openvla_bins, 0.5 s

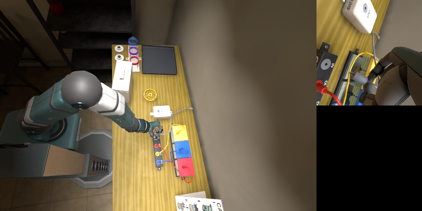R 9 179 891, 42 78 47, 56 -63 54, 0, tips 17 37 106, 19 53 107, 7 45 63. Base. Camera 1818, 14 -39 -91

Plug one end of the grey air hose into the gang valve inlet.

127 130 129 128 128 129 0 128 128 128 128 128 128 128 128 128 128 128 128
